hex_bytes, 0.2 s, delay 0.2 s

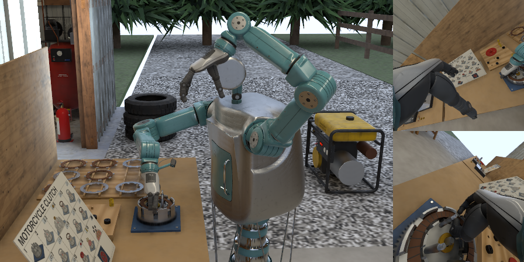R -144 719 1476, 3 100 -7, 4 -7 -100, 6, tips 18 31 107, 18 61 108, 6 44 70. L 18 280 1336, 0 100 0, 95 0 33, 96, tips 15 12 123, 21 -106 124, 4 -106 125. Base. Camera 776, 0 28 96, 100 0 0

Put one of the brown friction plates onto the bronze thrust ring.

800800800800800800F628047F28037FE81980F800800800800800800800800800000800800800800800800800800800800800800
